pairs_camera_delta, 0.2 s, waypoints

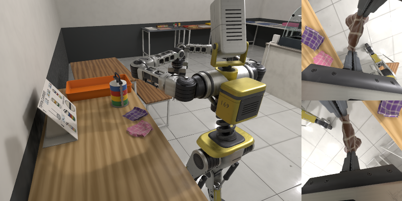R 198 -161 1362, -2 91 41, -97 -12 21, 2. L 170 -110 1268, 3 84 54, 97 11 -22, 3. Base. Camera 760, 0 -88 -48

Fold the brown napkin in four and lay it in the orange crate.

R: rotation rx=+0.0 ry=+0.1 rz=+0.0 grip=+1 | L: position x=-1 y=+0 z=+0 rotation rx=+0.0 ry=+0.1 rz=+0.0 grip=-3 | base forward=+0 left=+0 turn_left=-1.9
